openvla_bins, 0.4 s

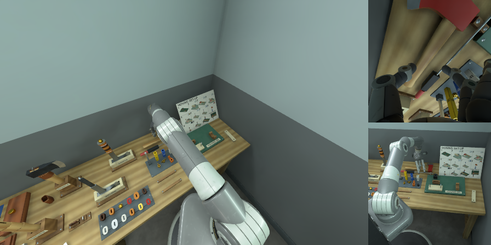R -217 123 1050, -4 77 64, 88 33 -34, 63, tips 0 -45 176, 30 124 157, 0 41 178, -30 125 157. Base. Camera 917, 0 -68 -73

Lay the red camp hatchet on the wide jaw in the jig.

147 128 125 132 55 50 105 128 128 128 128 128 128 128 128 128 128 128 128 128 128 128
